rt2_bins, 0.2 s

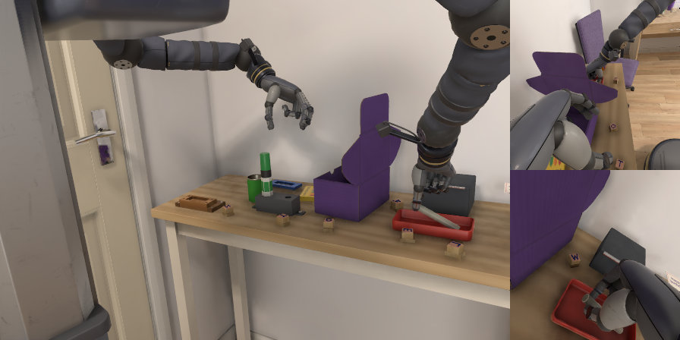R 632 -111 60, -4 17 -98, 98 22 0, 3, tips 15 35 124, 16 60 125, 7 45 63, -10 43 56, -22 42 51. L 515 162 242, -41 -29 -87, -58 81 0, 60, tips 15 -9 124, 24 -84 125, 7 -84 125, -10 -40 66, -22 -39 59. Base. Camera -193 -458 389, 67 70 -26, 71 -70 -7

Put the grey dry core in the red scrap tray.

0 126 134 112 128 128 128 255 128 127 128 128 128 128 128 128 128 128 128 128 128 128 128 128 128 128 128 128 128 94 128 128 128 128 128 128 128 128 128 128 128 128 128 128 128 128 128 128
